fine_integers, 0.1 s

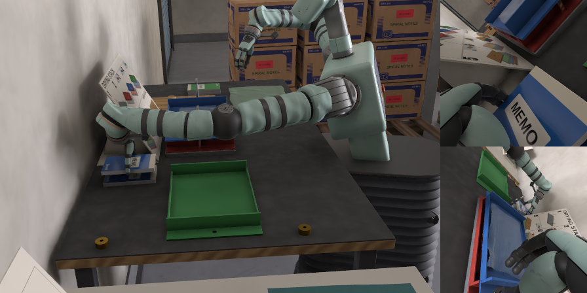R 466 -209 1018, 16 6 -99, 25 96 10, 27, tips 12 20 104, 18 59 105, 4 60 105. L 663 385 864, 1 0 -100, -34 94 0, 81, tips 13 13 102, 18 -95 100, 4 -95 101. Base. Camera 44 1509 1444, 27 -88 -39, -96 -28 -3
46560,-20857,101758,3925,29610,1218,2719,1225,1978,10443,1765,5942,10537,356,5973,10522,66289,38538,86391,-5423,30884,-52,8060,1288,1256,10159,1812,-9495,9999,368,-9532,10135,0,0,0

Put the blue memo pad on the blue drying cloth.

46554,-20870,101755,3926,29610,1217,2743,1237,2013,10454,1756,5873,10540,359,5978,10518,66281,38535,86408,-5424,30885,-47,8060,1198,-413,10444,1712,-7894,10499,368,-8831,10235,-9,-4,0
